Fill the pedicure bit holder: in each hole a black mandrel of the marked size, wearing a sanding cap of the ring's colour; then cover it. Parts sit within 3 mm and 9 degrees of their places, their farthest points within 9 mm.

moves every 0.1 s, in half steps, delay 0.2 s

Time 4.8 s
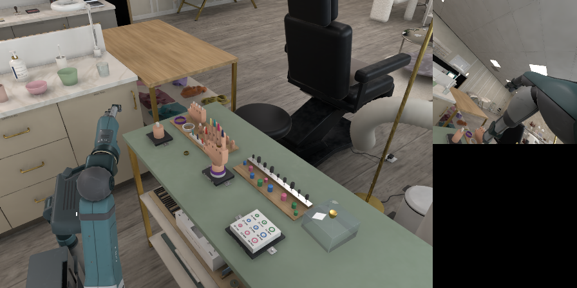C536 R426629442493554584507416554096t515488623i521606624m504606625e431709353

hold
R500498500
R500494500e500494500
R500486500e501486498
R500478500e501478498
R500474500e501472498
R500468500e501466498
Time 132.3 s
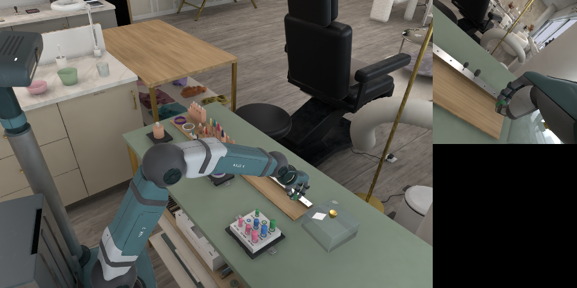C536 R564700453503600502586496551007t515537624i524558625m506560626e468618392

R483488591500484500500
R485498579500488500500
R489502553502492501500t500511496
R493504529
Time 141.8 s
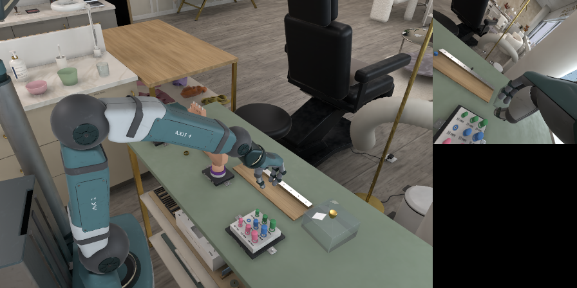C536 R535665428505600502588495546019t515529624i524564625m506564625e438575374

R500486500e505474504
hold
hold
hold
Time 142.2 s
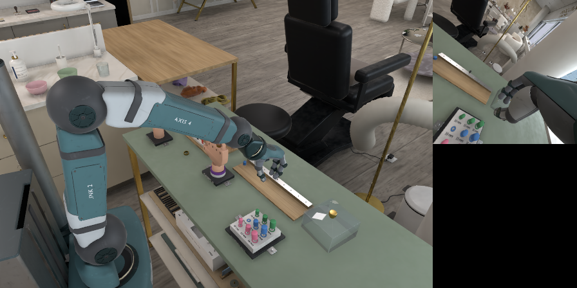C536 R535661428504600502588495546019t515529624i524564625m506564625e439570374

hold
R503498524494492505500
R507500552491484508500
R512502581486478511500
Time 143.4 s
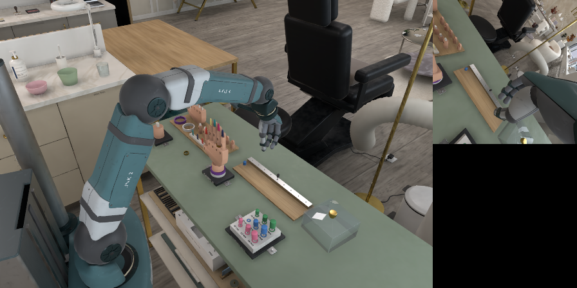C536 R539661470491597476561525575019t515529624i524564625m506564625e465583401

R492516612485472508500
R485524608488472507500
R479536604488472507500
R469552591488472505500
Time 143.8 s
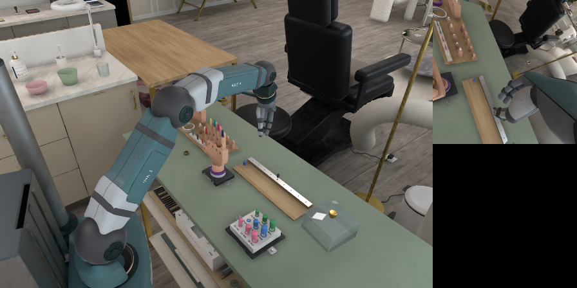C536 R538664493490592463542537583019t515529624i524564625m506564625e475601420

R461566576488472505500
R453578553488474505500
R452590534490476505500
R461596518491480503500
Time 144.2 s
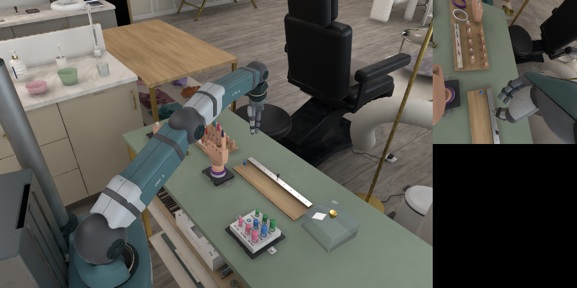C536 R530678508495588453523547585019t515529624i524564625m506564625e478625435

R471600508493482504500
R483594501493484502500
R490580499496486501500
R494554498498492501500
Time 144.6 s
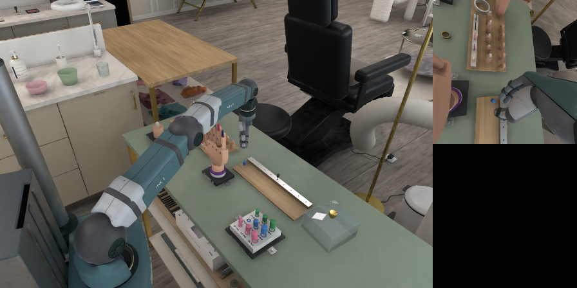C536 R524698511499585447510553584019t515529624i524564625m506564625e476632439

R498530499500496500500
R500512500
R500504500
R500502500500500500500
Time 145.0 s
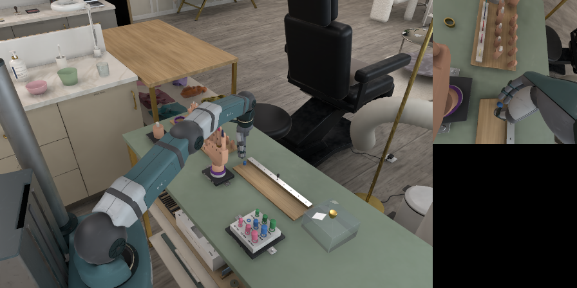C536 R523706510501584446507553584019t515529624i524564625m506564625e476634440

hold
hold
hold
hold
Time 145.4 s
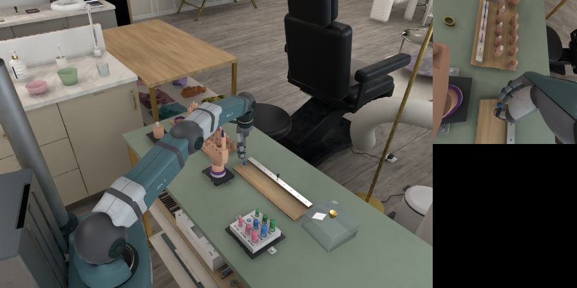C536 R523706510501584446507553584019t515529624i524564625m506564625e476635440

R502512501
R501524502
R502526501
R502520499
R504512493498496499500
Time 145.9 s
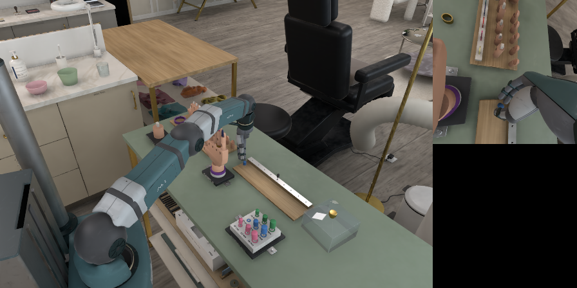C536 R523710511501584446507553584019t515529624i524564625m506564625e477637440

R506506485498492501500
R511502478496486501500
R514498473495484503500
R515498469493482502500
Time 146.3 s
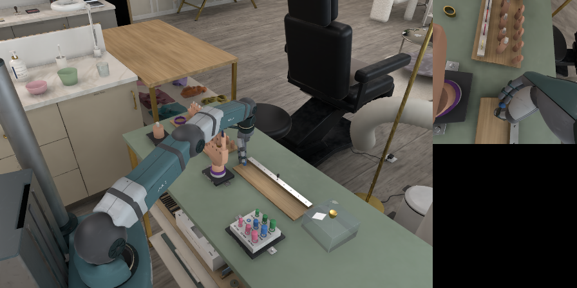C536 R525712508504583445502555584019t515529624i524564625m506564625e477637440

R518500468493484502500
R518500468495488503500
R518500468495492503500m501500501
R517498470
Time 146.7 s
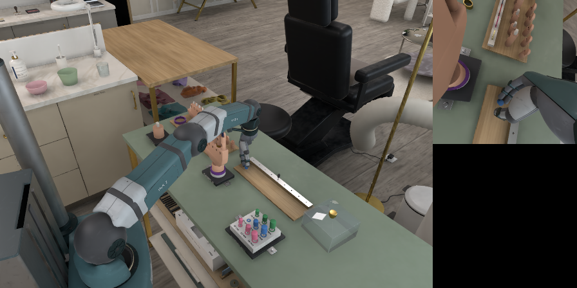C536 R528712501509581442491558581019t515529624i524564625m506564625e479635438

R516500467
R516500467500504500500
R516498467
R516500467502504499500
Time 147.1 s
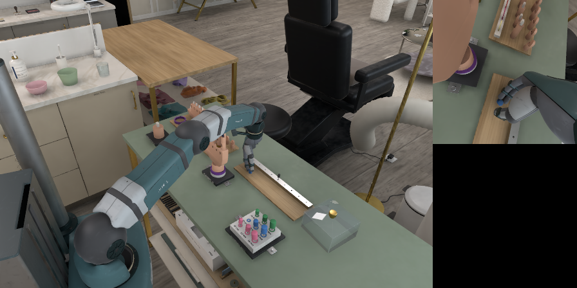C536 R532711495509581441490559580019t515529624i524564625m507564626e481630435

R516500467506504495500
R516498467508506494500
R516498467508506494500
R516500467508506494500
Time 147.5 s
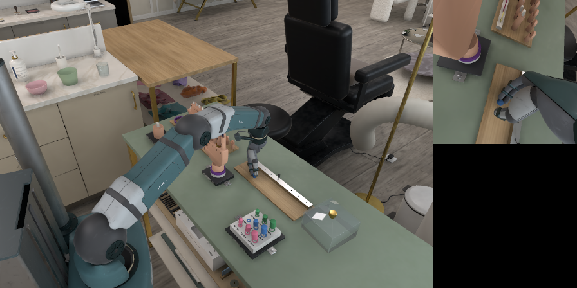C536 R535711488509582444495557582019t515529624i524564625m507564626e482622430

R513500469508506494500
R512498472506504493500
R508496479506504495500
R504486493503504497500
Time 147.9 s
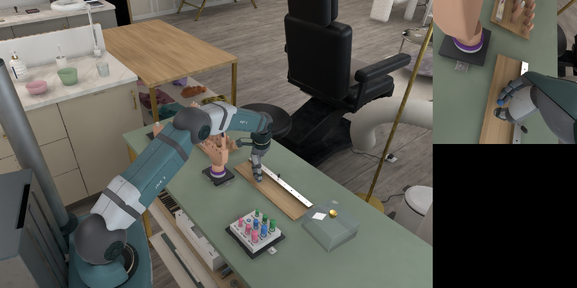C536 R538711482511585448500552585019t515529624i524564625m507564626e482614426

R501476502502506499500
R503476505507514496500
R502486499515524492500
R501494496519530491500
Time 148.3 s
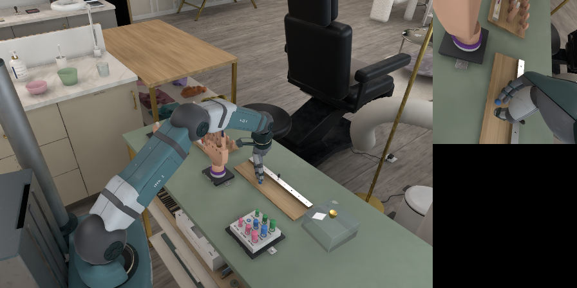C536 R539708482510586450507549587019t515529624i524564625m507564626e481611424

R501496496519530491500
R501496496521530492500
R501496496523532492500
R499498496523532494500
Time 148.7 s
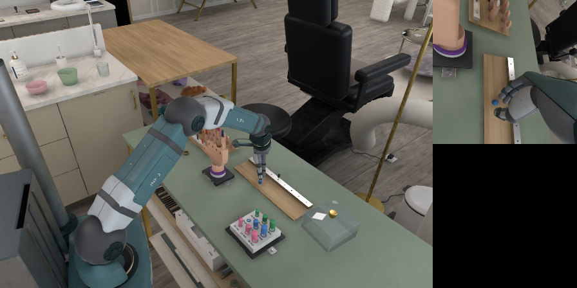C536 R539707481506592461529536589019t515529624i524564625m507564626e479604420

R499498496523530494500
R502498494525528495500
R500498494525528495500
R500500494526528497500
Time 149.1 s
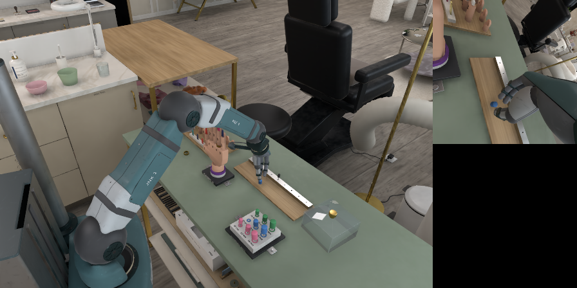C536 R539707481503597477549519585019t515529624i524564625m507564626e476598416

R501500496526528497500
R502500494526526497500
R500500494521522498500
R499500496515514498500
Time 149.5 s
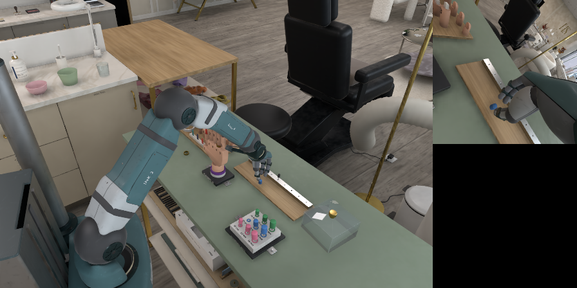C536 R539707481502600494566503575019t515529624i524564625m507564626e475595413

R501502498509508498500
R500502500504504499500
R500500500502502501500
R500500500
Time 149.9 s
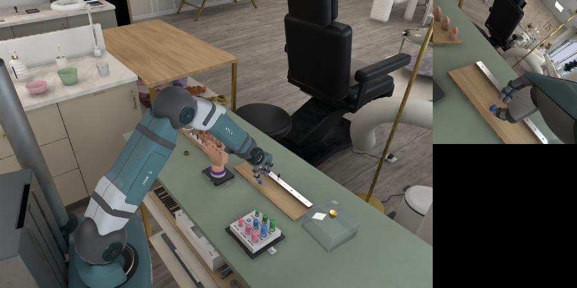C536 R539707481503600502571496570019t515529624i524564625m507564626e474594412

hold
hold
R498514499
R496528501
R498532501
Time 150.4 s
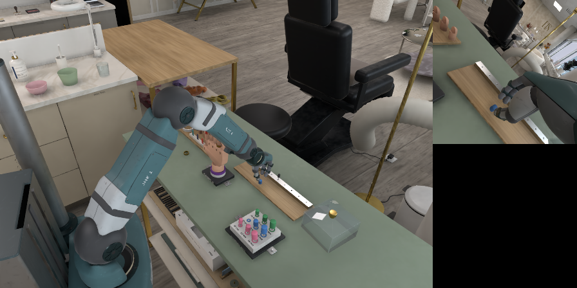C536 R539707481503600503572496570019t515529624i524564625m507564626e475595412

R500526500
R500514500
hold
R500500500
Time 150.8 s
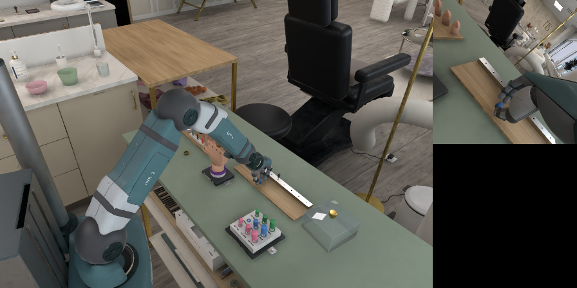C536 R539713481503600503571496570019t515529624i524564625m507564626e476597414

hold
Rt500505500i500497501m499494500
hold
R500502500t500505500i500495500m500493499
Rt500505500i500493500m500494500
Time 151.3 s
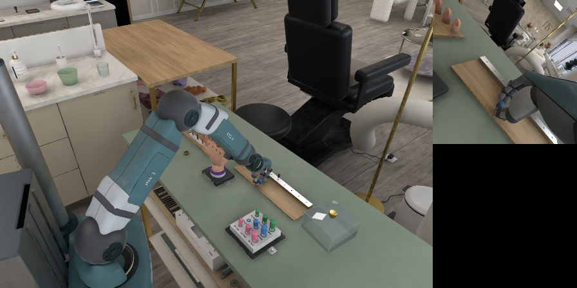C536 R539713481503600503571496570015t515532624i524563626m507561626e476597414

Rt500505500m500494500
Rt500500499m500497500
R500496500t500506498i499497498m500498498
R500476500t501513495i498495497m499496496
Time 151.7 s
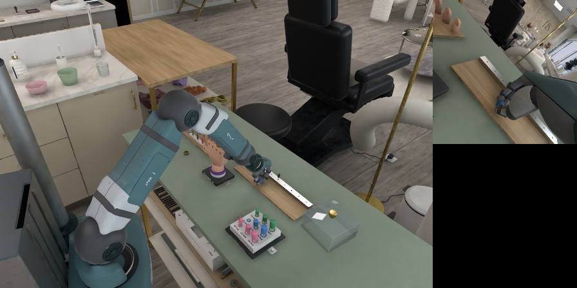C536 R539714481503600503571496570006t515535625i524557626m506554626e477598414

R506452500t502518494i498493497m499494496
R525432501500504500500
R547428503500506500500t501514495i498491497
R565450505500508500500t501512496i497488496m500498499
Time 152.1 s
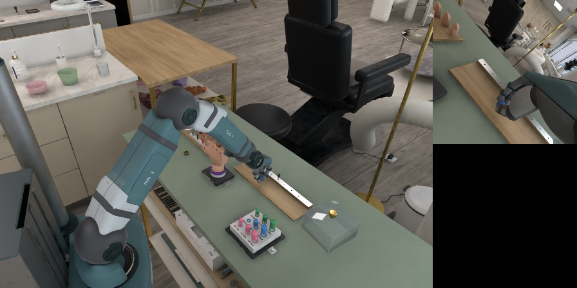C536 R540707481503600503572496570002t515538624i524558626m506553624e474594412

R574478505500508500500m500499500
R557498504500506500500
R533504501
R515504498
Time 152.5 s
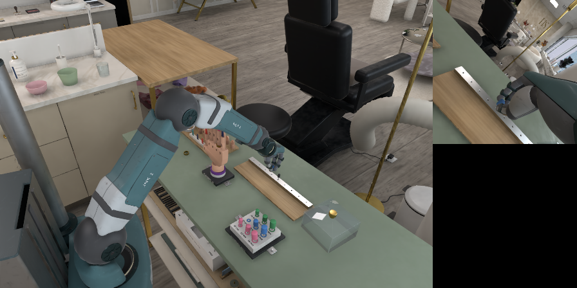C536 R553698482503600502575496566001t515539623i524559626m506550623e478597411

hold
hold
hold
hold
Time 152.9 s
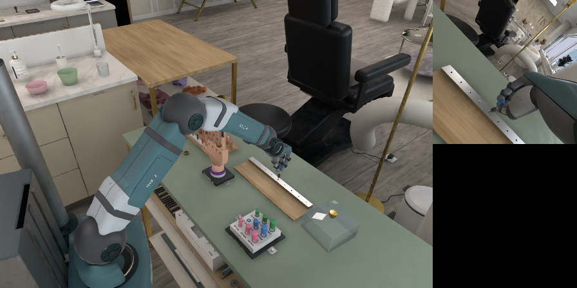C536 R556699482503600502576496565001t515539623i524559626m506550623e480598412

Ri498487495m501500501
hold
hold
R500508494506506500500
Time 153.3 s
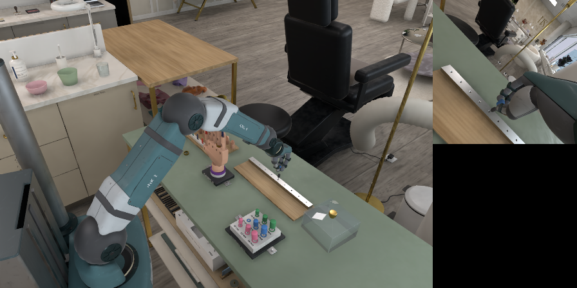C536 R556699482503600502576496565000t515539623i525558626m506551624e480598412

R500516487510512501500
R499518489508510500500
R499514496
R500512500
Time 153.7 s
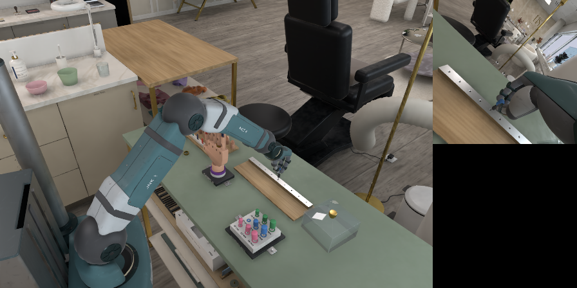C536 R556702481503600507579493561000t515539623i526558626m506551624e480598411

R500510500
R500510500
R498510501
R498512501
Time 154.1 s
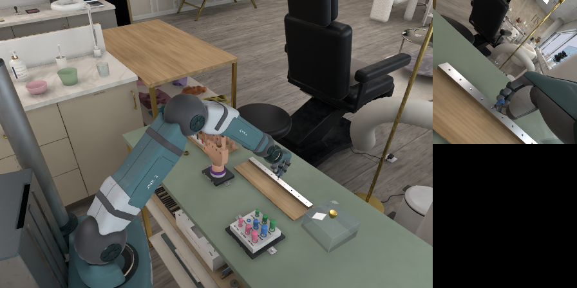C536 R556704481503600507579493560000t515539623i526558626m506551624e481599412

R498516501
R500518500t503512496i496487495
R500518500
R500520500
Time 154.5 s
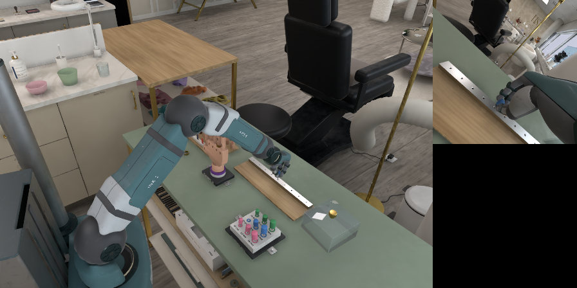C536 R555706481503600508579493560000t515539623i525558626m506551624e481600413

R498520499
hold
hold
hold
